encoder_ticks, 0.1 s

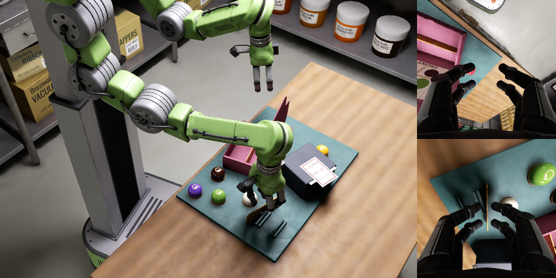R joints -2 0 56 44 136 124 -11, 550 -185 933, 0 0 -100, -86 51 0, 16, tips 18 -16 146, 18 16 146, -18 16 146, -18 -16 146. L joints -8 -38 74 86 61 -154 2, 414 170 1033, 13 5 -99, -36 93 0, 42, tips 18 29 147, 18 -29 147, -18 -29 147, -18 29 147. Torso joints 813. Base. Camera 720 -908 1972, -28 62 -73, 91 41 0
2029,2052,2682,2549,3601,3462,1918,16,18,-16,146,18,16,146,-18,16,146,-18,-16,146,1960,1619,2884,3029,2738,297,2071,42,18,29,147,18,-29,147,-18,-29,147,-18,29,147,813,0,0,2048

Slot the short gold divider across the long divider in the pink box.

2029,2056,2659,2554,3616,3437,1939,15,18,-14,146,18,14,146,-18,13,146,-18,-14,146,1960,1618,2885,3031,2738,297,2071,42,18,29,147,18,-29,147,-18,-29,147,-18,29,147,813,0,0,2048
